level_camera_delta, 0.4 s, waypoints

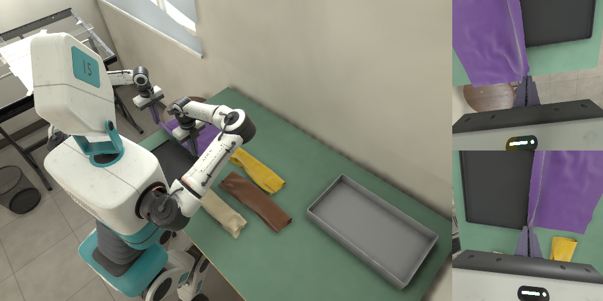R -209 950 812, 0 100 0, 73 0 68, 3. L -409 950 1024, 0 100 0, -73 0 -68, 2. Base. Camera 1025, -6 76 65, 100 7 0

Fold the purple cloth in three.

R514496519500500500501 L512496518500500500501 B500500500
